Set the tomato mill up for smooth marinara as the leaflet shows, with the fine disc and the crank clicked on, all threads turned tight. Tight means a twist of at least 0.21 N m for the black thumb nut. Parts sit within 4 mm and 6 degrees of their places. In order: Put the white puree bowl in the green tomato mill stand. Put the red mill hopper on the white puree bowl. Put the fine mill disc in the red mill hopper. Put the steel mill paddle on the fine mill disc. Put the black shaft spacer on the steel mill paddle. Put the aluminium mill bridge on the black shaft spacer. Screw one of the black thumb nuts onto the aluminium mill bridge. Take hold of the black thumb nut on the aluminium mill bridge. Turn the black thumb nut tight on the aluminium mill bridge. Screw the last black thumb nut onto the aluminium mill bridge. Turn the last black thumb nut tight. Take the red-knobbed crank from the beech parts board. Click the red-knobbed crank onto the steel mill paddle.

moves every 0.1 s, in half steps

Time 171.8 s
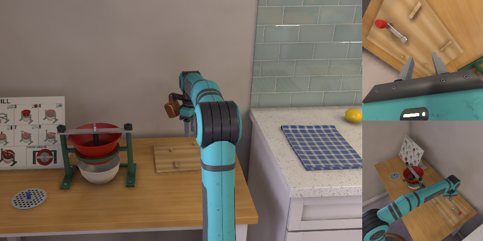C526 R510701616500600500463500407046

R588586548500400500500
R575572540500422500500
R558554531502444500500
R539534520502464500500
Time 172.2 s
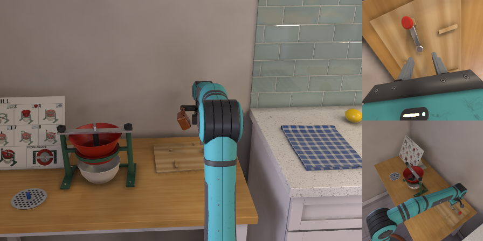C526 R522713623500600500506500400046

R522518511502480498500
R512508505500490498500
hold
hold
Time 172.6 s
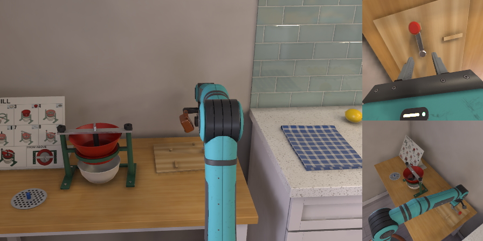C526 R524714624500600500512500401046

hold
hold
hold
R496496498
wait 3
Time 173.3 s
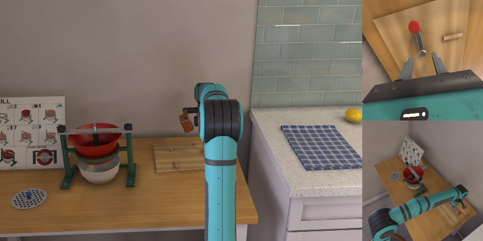C526 R524714624500600500512500401046

hold
R498506498
R498516498
R498534498
R498548498
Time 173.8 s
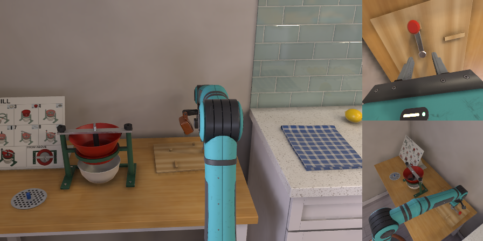C526 R524718624500600500512500401046

R500550498
R500542498
R500528498
R498518498
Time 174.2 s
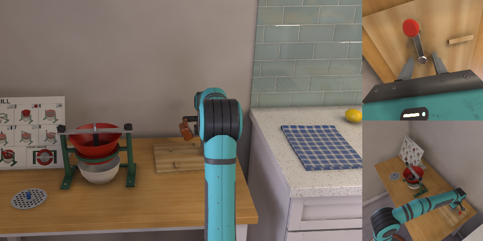C526 R524725624500600500512500401046

hold
hold
hold
R500498498500500502460
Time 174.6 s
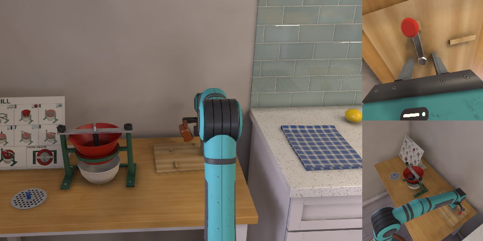C526 R524726624500600500512500401046

R500498498500500502460
R500498498500500500462
hold
hold
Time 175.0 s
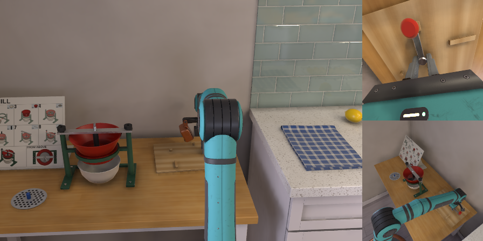C526 R524726624500600500512500401021

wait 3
R498484498
R498470498
R494448497
R489432493
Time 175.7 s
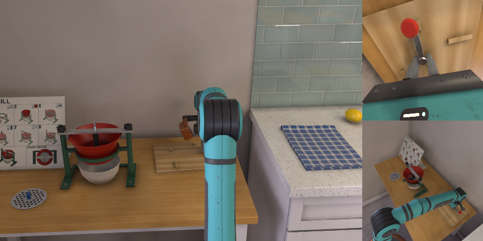C526 R524722624500600500512500401021

R468412484500508500500
R445398475500516500500
R422392465500524500500
R405392460500528500500
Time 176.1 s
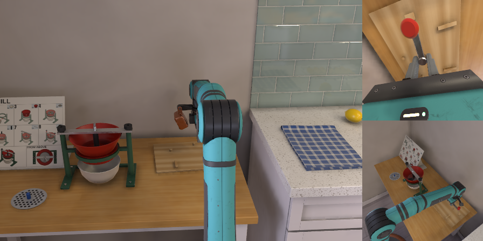C526 R517708621500600500505500400021

R398396456500532500500
R393402455500536500500
R390406453500538502500
R390410453500540502500
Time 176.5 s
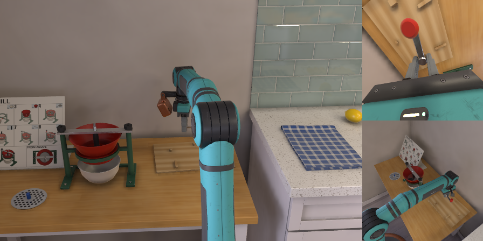C526 R500692614501600500486500401021

R388412451500542502500
R386414449500542500500
R382420450500544500500
R380424449500544500500
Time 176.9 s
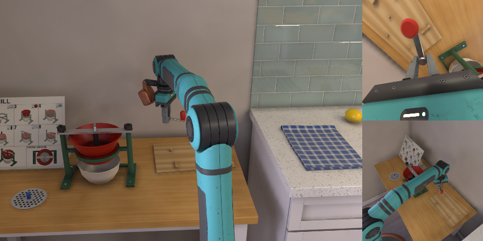C526 R482678607501600500463500407021

R378428447498544501500
R377432445499542503500
R374436446499542503500
R373444445501542502500
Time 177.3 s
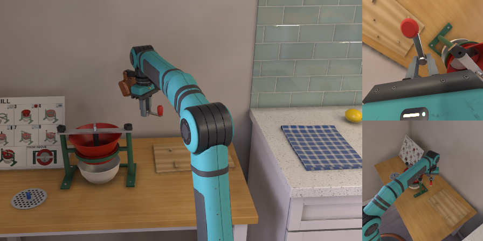C526 R462667598500600500442500419021

R372450444500540500500
R369456444500538500500
R367464443499536501500
R367474444499532501500
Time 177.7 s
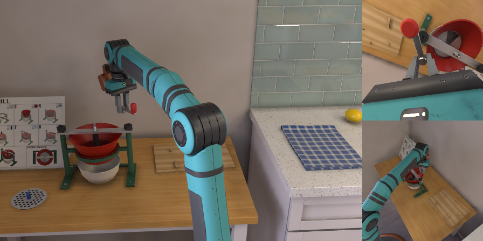C526 R443661591501600500427501431021

R372490445499528501500
R382504448499522502500
R411518458499516502500
R441528473
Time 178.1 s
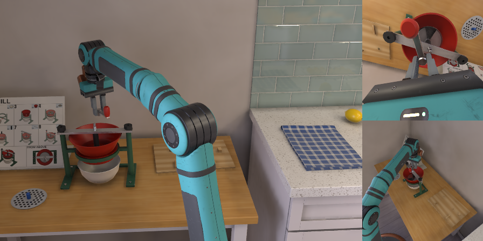C526 R420660581500600500417500444021

R473528487
R490522493
R499512497
hold
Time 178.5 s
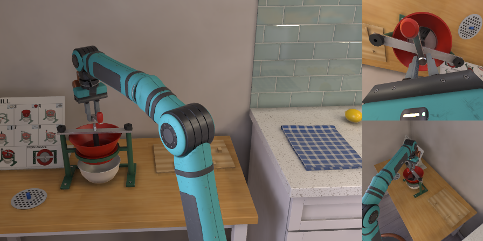C526 R417664580500600499416499446021

hold
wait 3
R506498499
hold
R507496500
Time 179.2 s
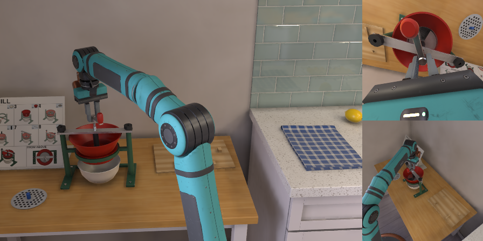C526 R417665580500600499416499446021

R506496499
hold
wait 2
R501498498
R502502497
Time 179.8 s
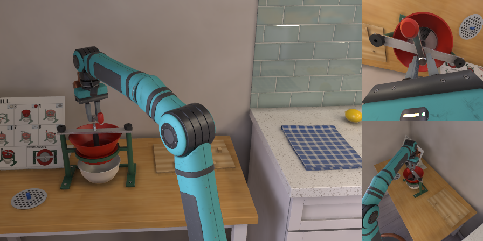C526 R417665580500600499416499446021

R502506497
R502510497501498498500
R501510498
R501510498
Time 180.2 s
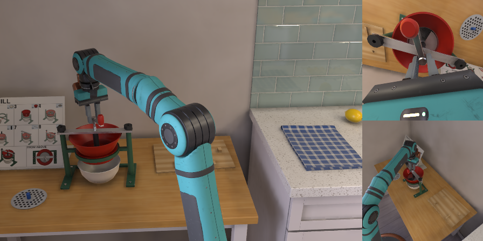C526 R417667580500600500416500445021

R503510499
R504510498
R504510498
R502510497
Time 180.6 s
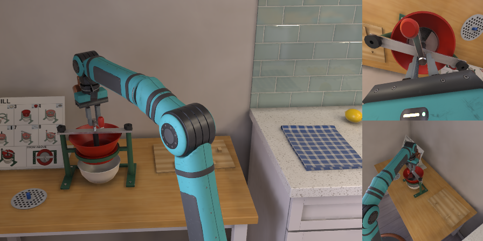C526 R417669580501600500417500445021

R501510498
R503508499
R503506499
hold
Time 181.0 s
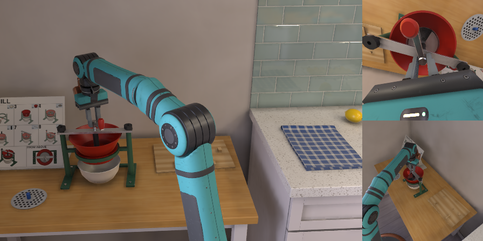C526 R417670580500600500417500445021

hold
R503496499
hold
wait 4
R502500497
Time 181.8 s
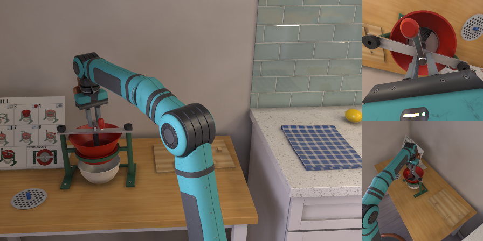C526 R417670580501600500417500445021

R502506497
R502510497
R503516499
R503520499
R503522499
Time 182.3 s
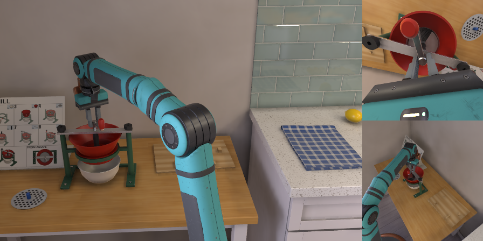C526 R417670580500600500417500445021

R503524499
hold
R503520499
R503520499
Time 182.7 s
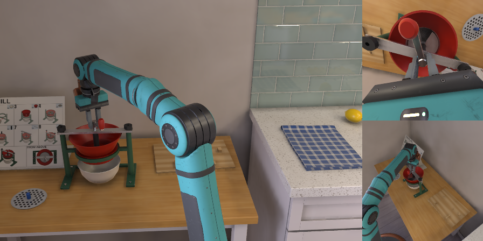C526 R417672580500600500417500445021

hold
R501518498
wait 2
R503510499
R503504499
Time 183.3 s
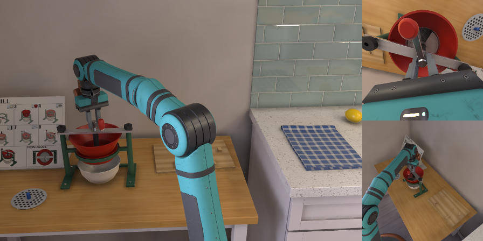C526 R417672580500600500417500445021

R503498499
R503496499
R503494499
R504492498
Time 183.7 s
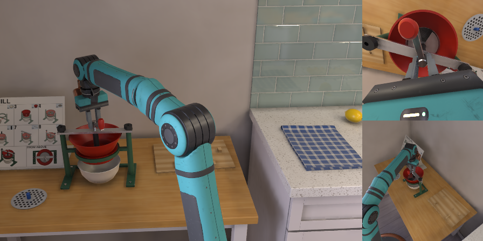C526 R417672580500600499417500445021

hold
hold
R502496497
R501498498500500500524
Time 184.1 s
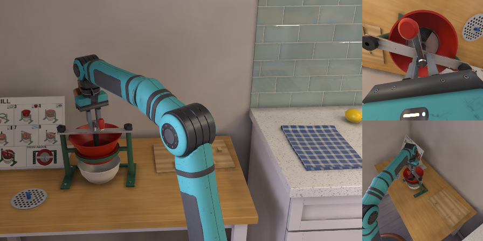C526 R417672580500600500417500445021

hold
hold
R503498499
hold
R504488498
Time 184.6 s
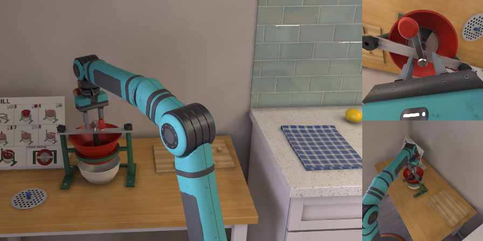C526 R417672580501600500417500445045

R504474498
R504450498
R501428498
R501410498
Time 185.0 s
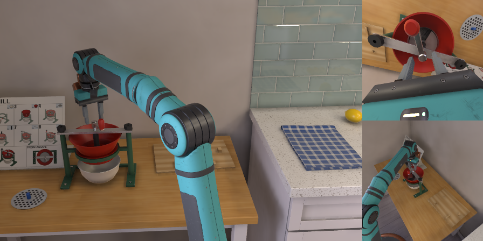C526 R417665580501600500417500445045

R501400498
R504398498
R504402498
R504418498
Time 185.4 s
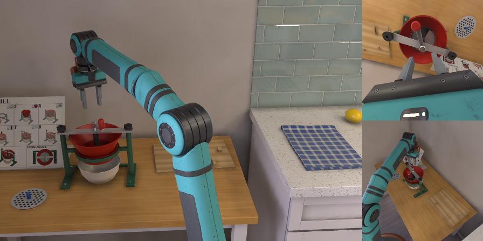C526 R417649580501600500417500445045

R504436498
R504458498
R503474499
R503484499
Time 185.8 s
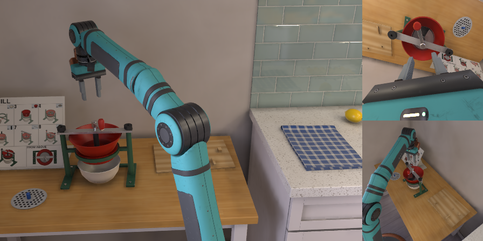C526 R417642580501600500417500445045

R501492498
hold
hold
hold
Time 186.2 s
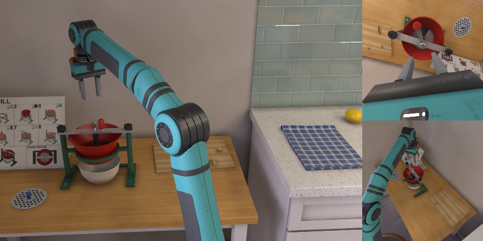C526 R417642580501600500417500445045

hold
hold
hold
hold
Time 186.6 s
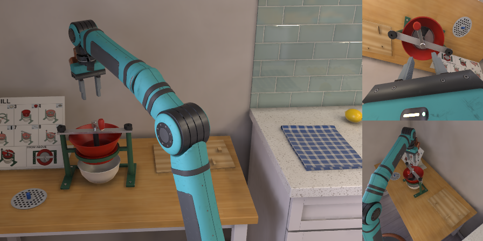C526 R417642580501600500417500445045

done
